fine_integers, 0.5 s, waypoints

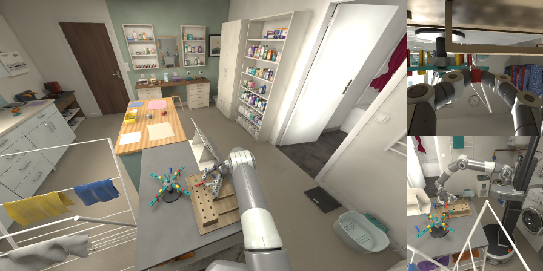R 577 239 965, -58 73 -35, -79 -61 4, 7, tips 0 -15 175, 30 110 168, 0 15 177, -30 111 168. Base. Camera 27 169 1738, 80 12 -58, 14 -99 0
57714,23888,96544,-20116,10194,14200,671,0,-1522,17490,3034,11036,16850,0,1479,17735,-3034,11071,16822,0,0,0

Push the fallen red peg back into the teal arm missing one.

56901,27072,106035,-22642,7569,12366,0,0,1333,15953,3034,10698,17050,0,-2908,14960,-3034,9932,17415,1,4,0
